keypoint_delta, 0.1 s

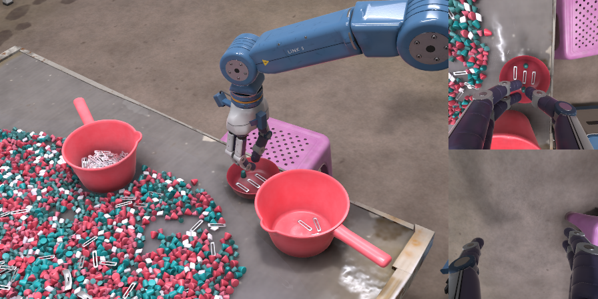R 400 869 1412, 0 100 0, -62 0 -78, 126, tips 0 -75 146, 12 74 147, -12 74 147. L -11 814 894, 0 100 0, 72 0 69, 4, tips 0 11 145, 12 -10 146, -12 -10 146. Camera 891, -5 66 75, 100 8 0

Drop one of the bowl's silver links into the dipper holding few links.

R500500500500500500500500500 L500500500503499503496499497t500500500i500500500m500500500
